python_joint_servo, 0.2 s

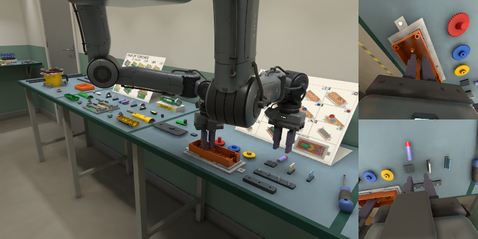R joints -1 1 -11 93 34 -92 -23, 415 -221 882, 0 0 -100, 0 -100 0, 30. L joints 0 4 -38 87 -35 -85 -54, 312 4 842, 0 0 -100, 79 -61 0, 16. Torso joints 607. Base. Camera -362 -514 1245, 67 66 -34, 70 -71 0
right.servo_j([-0.017, 0.021, -0.199, 1.621, 0.597, -1.605, -0.394])
right.gripper.move(0.030)
left.servo_j([0.008, 0.062, -0.662, 1.526, -0.615, -1.480, -0.950])
left.gripper.move(0.016)
torso.move(0.607)
base.move(0.000, 0.000, 0.000)

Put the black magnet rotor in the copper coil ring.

left.servo_j([-0.010, 0.044, -0.627, 1.564, -0.637, -1.523, -0.962])
left.gripper.move(0.030)
